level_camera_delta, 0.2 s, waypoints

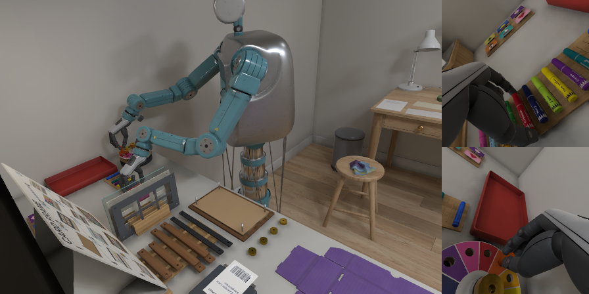R -522 587 1217, -4 100 -3, -92 -5 -38, 2, tips 16 37 124, 25 52 126, 6 54 125. L -410 658 975, 0 100 1, 66 0 76, 43, tips 15 -7 124, 15 -87 125, 6 -44 70. Base. Camera 1496, -3 46 89, 100 8 0

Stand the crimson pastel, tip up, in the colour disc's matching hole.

R500501500500500500498t500505498i499497499m500497499 L500495500500499501485t501488500i501513500m500500497 B500501500
